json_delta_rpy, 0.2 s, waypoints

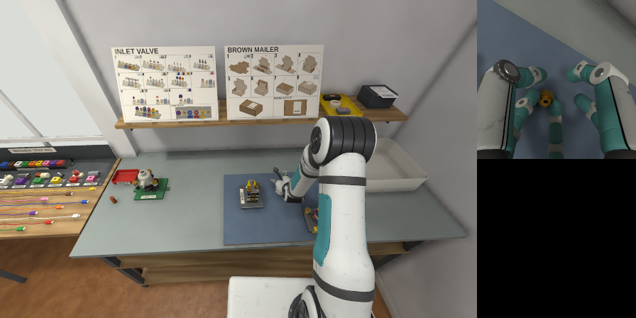R 649 -33 58, 74 -5 -67, -27 -93 -23, 44, tips 0 -33 146, 31 -10 147, 19 27 147, -16 19 154, -28 -12 154. Base. Camera 24 188 857, 71 1 -71, 2 -100 0

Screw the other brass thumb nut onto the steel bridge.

{"arm": {"position": {"x": -2.7, "y": -0.3, "z": -0.1}, "rotation": {"roll": -0.9, "pitch": -8.7, "yaw": 0.1}, "grip": 0.26, "thumb": {"thumb_x": 0.0, "thumb_y": -0.2, "thumb_z": 0.0}, "index": {"index_x": 0.2, "index_y": -0.2, "index_z": 0.1}, "middle": {"middle_x": 0.4, "middle_y": -0.5, "middle_z": 0.1}, "ring": {"ring_x": -1.1, "ring_y": -7.1, "ring_z": -2.2}, "little": {"little_x": 3.9, "little_y": 6.3, "little_z": -1.4}}, "base": {"forward": -0.1, "left": 0.0, "turn_left": 0.0}}
